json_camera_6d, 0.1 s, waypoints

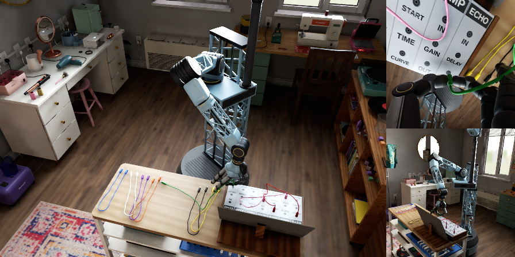R 223 313 1714, -6 78 62, -99 5 -16, 5, tips 0 -17 157, 30 105 171, 0 12 159, -30 107 171. Base. Camera 1410, 0 -77 -63
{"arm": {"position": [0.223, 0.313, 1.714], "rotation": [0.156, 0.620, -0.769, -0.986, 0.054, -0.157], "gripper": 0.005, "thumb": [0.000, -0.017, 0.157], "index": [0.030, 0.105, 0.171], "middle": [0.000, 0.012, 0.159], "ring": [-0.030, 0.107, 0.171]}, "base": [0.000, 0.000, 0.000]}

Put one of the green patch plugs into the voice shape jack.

{"arm": {"position": [0.228, 0.252, 1.661], "rotation": [0.155, 0.617, -0.772, -0.987, 0.056, -0.153], "gripper": 0.000, "thumb": [0.000, 0.004, 0.144], "index": [0.030, 0.097, 0.176], "middle": [0.000, -0.019, 0.137], "ring": [-0.030, 0.103, 0.173]}, "base": [0.000, 0.000, -0.001]}
